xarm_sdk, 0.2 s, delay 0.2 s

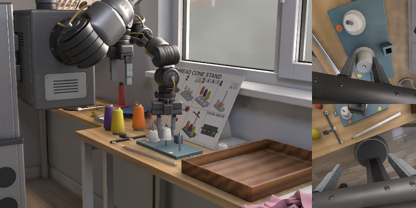R 313 46 270, 0 0 -100, 0 -100 0, 110. L 483 19 63, 0 0 -100, 93 -38 0, 38. Base. Camera -324 -1345 482, 48 86 -19, 87 -49 1
right.set_servo_cartesian([313.0, 46.1, 270.5, -180.0, 0.0, 0.1])
right.set_gripper_position(850)
left.set_servo_cartesian([483.2, 19.5, 62.9, -179.9, 0.2, 67.7])
left.set_gripper_position(291)
base.move(0.0, 0.0, 0.0)

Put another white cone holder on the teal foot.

right.set_servo_cartesian([313.0, 46.1, 270.2, -180.0, 0.0, 0.1])
left.set_servo_cartesian([483.1, 19.2, 34.8, -180.2, 0.2, 67.7])
left.set_gripper_position(215)
base.move(0.1, 0.0, 0.0)
